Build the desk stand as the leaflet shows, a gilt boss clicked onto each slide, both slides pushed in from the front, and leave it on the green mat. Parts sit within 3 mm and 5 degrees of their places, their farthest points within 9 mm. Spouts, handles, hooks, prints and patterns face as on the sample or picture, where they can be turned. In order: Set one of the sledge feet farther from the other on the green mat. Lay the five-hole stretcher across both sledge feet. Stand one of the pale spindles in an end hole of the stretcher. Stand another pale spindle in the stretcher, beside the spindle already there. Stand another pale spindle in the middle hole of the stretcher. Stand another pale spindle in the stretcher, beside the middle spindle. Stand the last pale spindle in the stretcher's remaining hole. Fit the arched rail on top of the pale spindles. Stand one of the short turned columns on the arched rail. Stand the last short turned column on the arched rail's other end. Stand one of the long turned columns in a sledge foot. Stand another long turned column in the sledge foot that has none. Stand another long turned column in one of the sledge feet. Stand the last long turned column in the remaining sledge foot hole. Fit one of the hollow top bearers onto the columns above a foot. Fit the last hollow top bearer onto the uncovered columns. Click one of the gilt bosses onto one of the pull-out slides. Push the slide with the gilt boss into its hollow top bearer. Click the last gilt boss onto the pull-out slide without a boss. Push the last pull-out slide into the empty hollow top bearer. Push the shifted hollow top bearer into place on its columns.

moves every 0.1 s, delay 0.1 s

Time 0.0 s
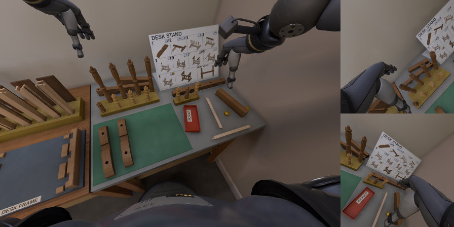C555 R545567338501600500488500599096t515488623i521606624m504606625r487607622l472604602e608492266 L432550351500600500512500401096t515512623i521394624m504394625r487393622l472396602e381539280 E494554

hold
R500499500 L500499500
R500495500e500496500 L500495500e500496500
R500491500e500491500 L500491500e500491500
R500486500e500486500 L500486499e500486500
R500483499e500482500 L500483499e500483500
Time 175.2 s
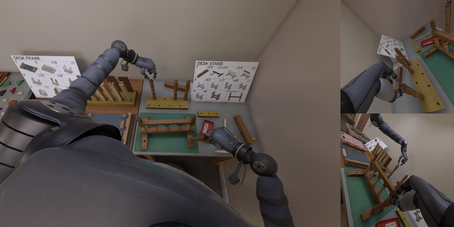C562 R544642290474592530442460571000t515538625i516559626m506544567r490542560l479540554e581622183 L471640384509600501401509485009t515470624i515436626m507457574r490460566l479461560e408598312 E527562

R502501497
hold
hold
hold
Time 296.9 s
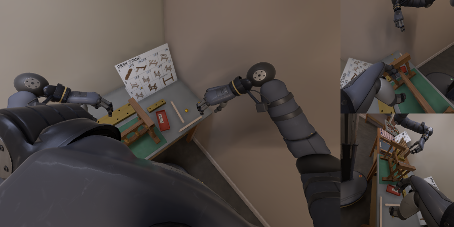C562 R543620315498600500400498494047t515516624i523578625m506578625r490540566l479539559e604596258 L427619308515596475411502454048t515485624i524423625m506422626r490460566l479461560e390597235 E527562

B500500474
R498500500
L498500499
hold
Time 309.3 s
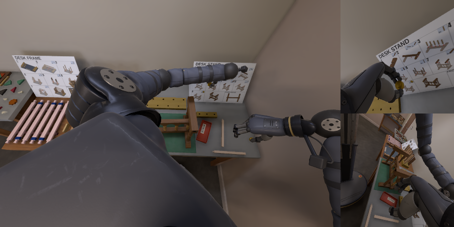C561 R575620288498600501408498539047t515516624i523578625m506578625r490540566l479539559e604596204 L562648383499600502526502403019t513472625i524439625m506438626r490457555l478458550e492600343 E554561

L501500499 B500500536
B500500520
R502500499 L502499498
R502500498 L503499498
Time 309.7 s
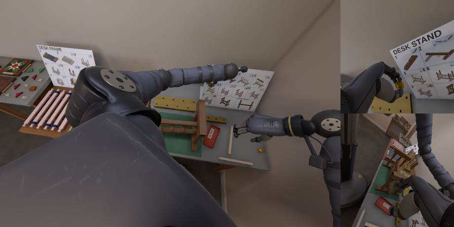C561 R575620287498600501408498539047t515516624i523578625m506578625r490540566l479539559e605596206 L562648383500600502526502403019t513472625i524439625m506438626r490457555l478458550e490600343 E554561

hold
hold
hold
hold
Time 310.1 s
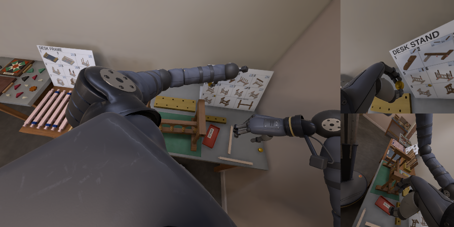C561 R575620288498600501408498539047t515516624i523578625m506578625r490540566l479539559e604596207 L563648383499600502526502403019t513472625i524439625m506438626r490457555l478458550e489600343 E554561

R501505499500503500500t500508500i500492500m501495500
R504511498500506500500t500510500i500490500
R508520496500511500500t500505500i500496500m500495500
R510528495500515500500t500504500i500496500m500495500
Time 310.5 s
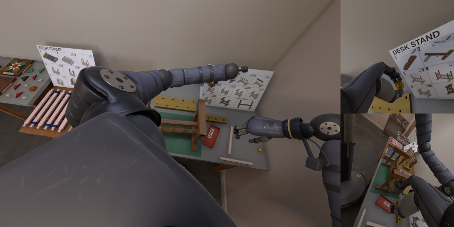C561 R576623287498600501410498544033t515523624i523570625m507573625r490540566l479539559e604597205 L563648383499600502526502403019t513472625i524439625m506438626r490457555l478458550e489600343 E554561

R511533494500518500500t500499500i500501500m500499500
R512535494500519500500t501509498i500495499m500496498r500500499l500500499
R512536494500519500500t500502500i500499500m500497500r501500500l500500501
R512536494500519500500t501507498i500497499m500496499r500500499l500500499
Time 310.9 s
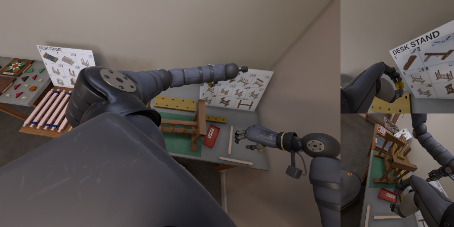C561 R581637285498600501425498566025t515528624i523567625m506569624r490540565l479539559e601603195 L563648383499600502526502403019t513472625i524439625m506438626r490457555l478458550e489600343 E554561

R512535494500519499500t500498501i500501501m500499501r500500501l500500501
R513535494500519499500t500505499i500498500m500498499r499500500l500500499
R513535494501519500500t499496501i500502501m500501501r500500501l501500501
R512536494501519500500i500501500
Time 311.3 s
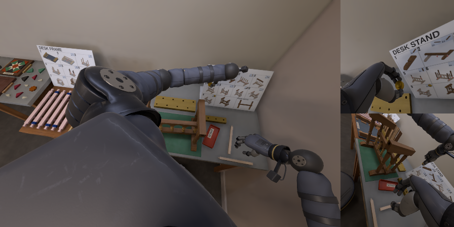C561 R587653282499600501447498584021t515530623i523566625m506566624r490540566l478539559e596608186 L563648383499600502526502403019t513472625i524439625m506438626r490457555l478458550e489600343 E554561

R512536494500519500500t500496501
R512535494500519499500
R512535494500519499500
R511535494500519500500
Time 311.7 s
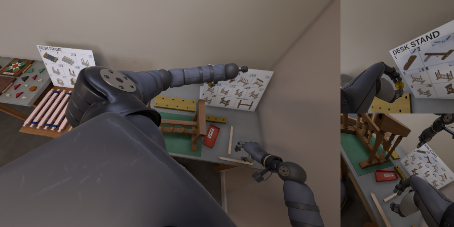C561 R592668280499600502472498596026t515526624i523568625m506568625r490540566l479539560e590613180 L563648383499600502526502403019t513472625i524439625m506438626r490457555l478458550e489600343 E554561

R512536494500519500500
R512536495500519499500
R512534495500519499500
R510531495500517500500
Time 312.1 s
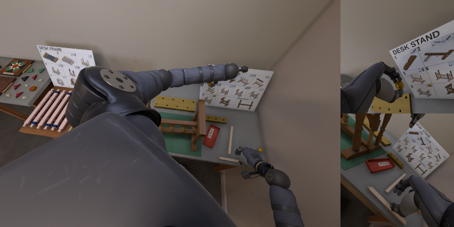C561 R597683278500600502500498600026t515526624i523568625m506568625r490540566l479539560e582618177 L563648383499600502526502403019t513472625i524439625m506438626r490457555l478458550e489600343 E554561

R508523496500513500500
R505515498500508499500
R503507499500504499500
hold
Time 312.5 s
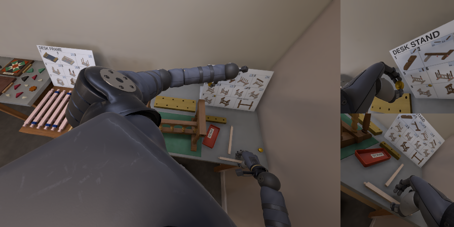C561 R600692276500600502517498599026t515526624i523568625m506568625r490540566l479539560e576622178 L563648383499600502526502403019t513472625i524439625m506438626r490457555l478458550e489600343 E554561

hold
R500503500
R500507500 Lt503484496m500509496
R500511500500501500500
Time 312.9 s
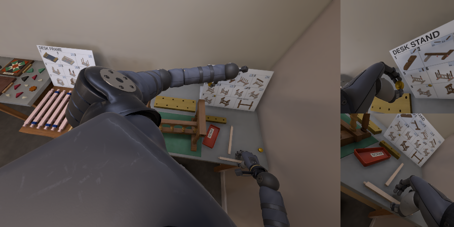C561 R600693276500600502517498598026t515526624i523568625m506568625r490540566l479539560e575623179 L563648383499600502526502403019t513472625i524439625m506438626r490457555l478458550e489600343 E554561

R500514501
R500513500
R500508500
R500504500
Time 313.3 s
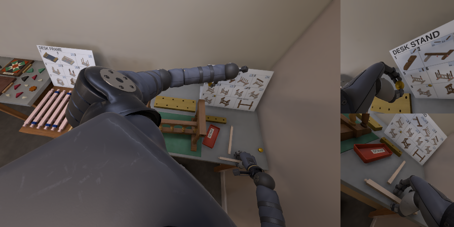C561 R600698276500600502518498598026t515526624i523568625m506568625r490540566l479539560e574623181 L563648383499600502526502403019t514473625i524439625m506439625r490457555l478458550e489600343 E554561

hold
hold
Rt500501500i500496500m500495500
hold
Ri500496500m500494500
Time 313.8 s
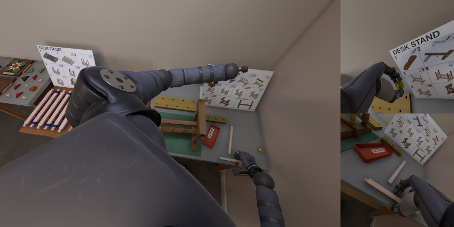C561 R601699276500600502518498598026t515525624i524567625m506567626r490540566l479539560e574623181 L563648383499600502526502403019t514473625i524439625m506439625r490457555l478458550e490600343 E554561

Ri500495500m500494500
Rm500494500
Ri500495500m500494500
Ri500495500m500494500
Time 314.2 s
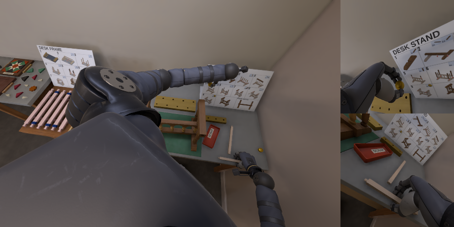C561 R601699276500600502518498598019t515525625i524561625m506559626r490540566l479539560e574623181 L563648383499600502526502403019t514473625i524439625m506439625r490457555l478458550e490600343 E554561

Ri500495500m500494500
Ri500495500
Ri500495500
Rt500504499i500499499m500498499
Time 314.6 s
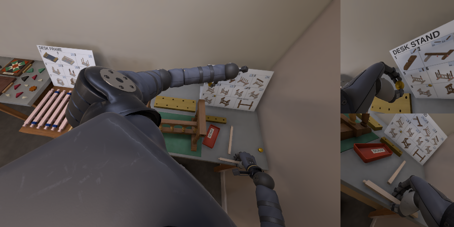C561 R601699277500600502518498598013t515525625i524555626m506552626r490540566l479539560e574623181 L563648383499600502526502403019t514473625i524439625m506439625r490457555l478458550e490600343 E554561

Rt500509498i499499499m500497498r500500499l500500499
Rt501511498i499499499m499496498r500500497l500500497
hold
Rr500500497l501500497
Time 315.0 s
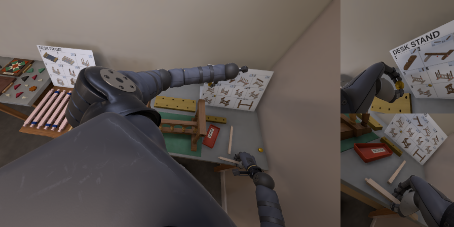C561 R601699276500600502518498598011t515526624i523553625m506551625r490540565l479539559e574623181 L563648383499600502526502403019t514473625i524439625m506439625r490457555l478458550e490600343 E554561

Rt500509498r500500497 Lt501483496i499508498m499507497
Rr500500497l500500498
Rl500500498 L501500499
R500497500 L502499494500502500500
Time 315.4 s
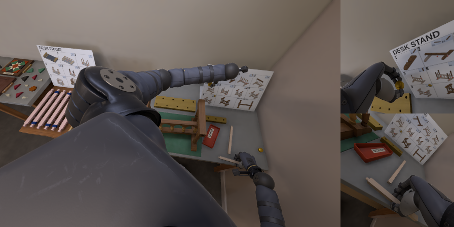C561 R601699276500600501518498598010t515527624i523553625m506551625r490540561l479539556e574623181 L563648383499600502526502403019t514473625i524439626m506439625r490457555l478458550e490600343 E554561

R500492500r500501498l500501499 L504498487500505500500
R500485500502501502500 L506497475500510500500
R499478501504502504500t500509498i500497498m500495497r500501498l500501498 L509495464500514500500
R499475501506505507500 L510494456500516500500
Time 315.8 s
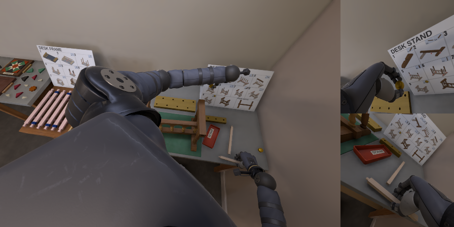C561 R600695276499600503519498598010t515527624i523553625m506551625r490541559l479540554e574623179 L564647377500600502518502402019t514473625i524439626m506439625r490457555l478458550e488601342 E554561

R499475502508507510500i500497499r500501498l500501498 L512494453500517500500
R498477504510508512500 L513494452500518500500e500503497
R497478505511508514500 L513494452500518500500e502502497
R495480505512508514500i499497499r499501499l500501499 L512494453500518500500e504503496
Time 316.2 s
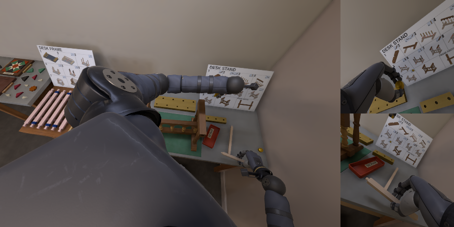C561 R599684278485597517530489595009t515527624i524553625m506551625r490542557l478541552e575622174 L570644356500600503490503401019t514473625i524439626m506439625r490457555l478458550e487604341 E554561

R495481506512508514500 L512494453499518500500e507504495
R494484506511508514500 L512493453499518500500
R494485506511508514500 L512493453500518500500
R494487507512507514500 L512494452500518500500
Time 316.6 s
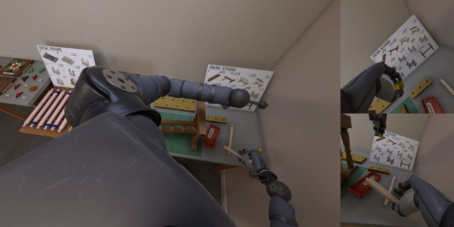C561 R596677281470590533542482589009t515527624i523553625m506551625r490542556l478542551e574622171 L575642338501600502468502405019t514473625i524439626m506439625r490457555l478458550e490605339 E554561

R494489508512507514500 L512494452500517500500
R493492508511507514500 L513494453499517500500e516501492
R493494508511507515500 L512494453499518500500e517499492
R493495508511506515500 L511494455500517500500e517500491
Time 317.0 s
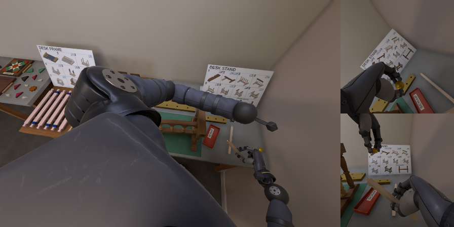C561 R593671285457575551556478580009t515527624i523553625m506551625r490542556l478542551e570623171 L580639318501600502444502417019t514473625i524439626m506439625r490457555l478458550e496607335 E554561

R493497508511506515500 L510495459500515500500
R493499509511506515500 L508496470500512500500
R493501509511507515500 L505497481499508500500
R494503509511506515500 L502499492
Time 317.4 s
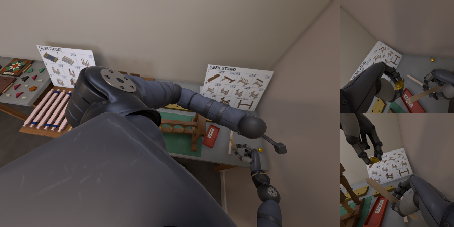C561 R590669289448554566567479571009t515527624i523553625m506551625r490542556l478542551e562627175 L585637301501600502427503431019t514473625i524439626m506439625r490457555l478458550e502607331 E554561

R494505508510506515500 Lt500484495
R495507508510506515500
R496509508510506516500
R498510507510506516500
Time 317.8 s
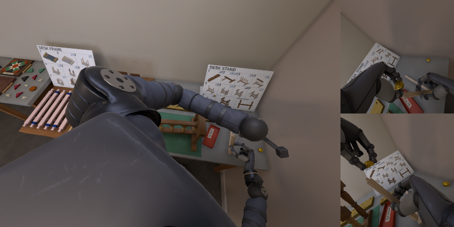C561 R587670293445531577578485561009t515527624i523553625m506551625r490542556l478542551e551631183 L585637299502600501425502433019t513472625i524439626m506438625r490457555l478458550e503607330 E554561

R498511507509505515500
R499513506508505513500 Lt503484496
R499513505507504512500
R500512503504503508500
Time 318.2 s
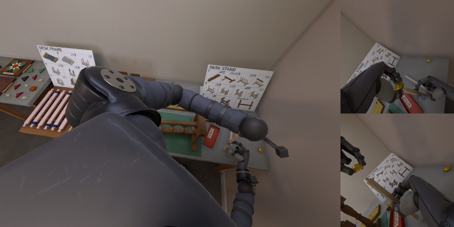C561 R586674296447508584584496554009t515527624i523553625m506551625r490542556l478542551e547632194 L585637299502600501425502433019t512472624i524439626m506438625r490457555l478458550e503607330 E554561

R500511501502501503500
R500508500
R500505500500500500500
hold
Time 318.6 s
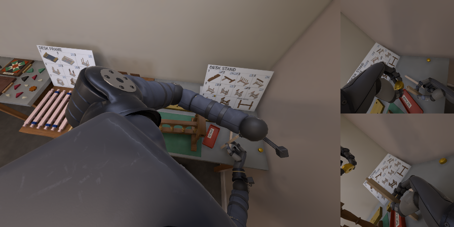C561 R586678297449500586586499551009t515527624i523553625m506551625r490542556l478542551e548631201 L585637299502600501425502433019t513473625i524439626m506438625r490457555l478458550e503607330 E554561

hold
Rt498509498m500496498r500501499
Li498509497m500507498
hold
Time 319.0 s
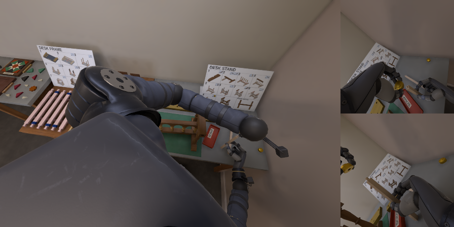C561 R587678297449500586586500551009t516528624i523553625m507551625r490543556l478542551e548631201 L585637299502600501425502433019t513473625i524439626m506438625r490457555l478458550e503607330 E554561

hold
L501503499
L502508499
L503514499
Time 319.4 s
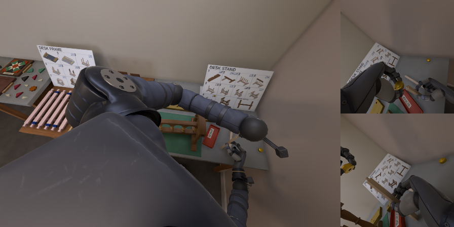C561 R587678297449500586586500551009t516528624i523553625m507551625r490543556l478542551e548631201 L586638299502600501425502433019t513473625i524439626m506438626r490457555l478458550e503607330 E554561

L504519499
L504520499
L503517499
L501513500
